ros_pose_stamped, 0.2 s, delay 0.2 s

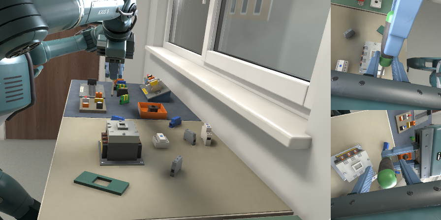R 382 -26 265, 0 65 -76, 0 76 65, 60. L 382 7 235, 0 -70 -71, -100 0 1, 26. Base. Camera 377 -850 402, 19 94 -29, 98 -16 12
right_pose: {position: {x: 0.3820, y: -0.0262, z: 0.2648}, orientation: {x: 0.000, y: 0.937, z: 0.349, w: 0.001}}
right_gripper: {position: 0.0597}
left_pose: {position: {x: 0.3821, y: 0.0066, z: 0.2353}, orientation: {x: 0.656, y: -0.653, z: 0.266, w: 0.271}}
left_gripper: {position: 0.0262}
base: {forward: 0.0000, left: 0.0000, turn_left: 0.000}

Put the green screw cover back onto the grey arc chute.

right_pose: {position: {x: 0.3808, y: -0.0755, z: 0.3027}, orientation: {x: -0.060, y: 0.937, z: 0.344, w: 0.000}}
left_pose: {position: {x: 0.3822, y: 0.0295, z: 0.2314}, orientation: {x: 0.658, y: -0.656, z: 0.259, w: 0.263}}
left_gripper: {position: 0.0010}
